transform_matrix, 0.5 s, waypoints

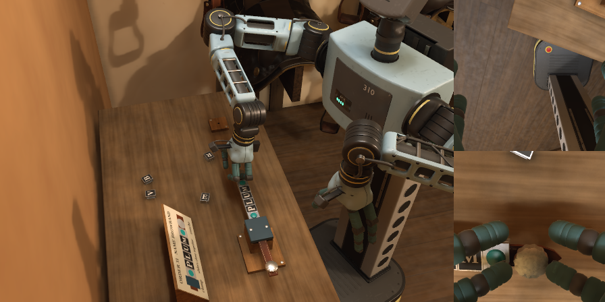R 423 -128 71, 20 -6 -98, -28 -96 0, 26, tips 19 -21 109, 19 21 109, -19 21 109, -19 -21 109. L 400 261 269, 0 0 -100, 0 -100 0, 112, tips 19 66 131, 19 -66 131, -19 -66 131, -19 66 131. Base. Camera 924 654 1071, -38 -61 -70, -84 54 -1
right matrix: 0.940 -0.280 0.197 0.423 -0.273 -0.960 -0.061 -0.128 0.206 0.004 -0.979 0.071; gripper: 0.026; thumb: 0.019 -0.021 0.109; index: 0.019 0.021 0.109; middle: -0.019 0.021 0.109; ring: -0.019 -0.021 0.109
left matrix: 1.000 0.001 -0.002 0.400 0.001 -1.000 -0.001 0.261 -0.002 0.001 -1.000 0.269; gripper: 0.112; thumb: 0.019 0.066 0.131; index: 0.019 -0.066 0.131; middle: -0.019 -0.066 0.131; ring: -0.019 0.066 0.131
base: 0.000 0.000 0.000

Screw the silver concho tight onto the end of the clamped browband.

right matrix: 0.575 0.809 0.120 0.415 0.792 -0.588 0.165 -0.106 0.204 0.000 -0.979 0.071; ring: -0.019 -0.022 0.110
left matrix: 1.000 0.001 -0.003 0.400 0.001 -1.000 0.000 0.261 -0.003 0.000 -1.000 0.269
